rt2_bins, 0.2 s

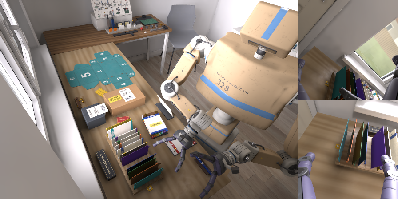R 509 -57 154, 74 -14 -66, -9 -99 11, 126, tips 0 -74 146, 0 74 147. L 523 95 233, 95 -31 -3, -18 -61 77, 126, tips 0 91 136, 0 -90 136. Base. Camera 861 111 914, -52 -45 -72, -70 71 7

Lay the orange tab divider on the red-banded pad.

0 127 127 119 143 135 104 0 128 128 128 128 128 128 128 128 128 128 128 128 0 128 128 128 128 128 128 128 128 128
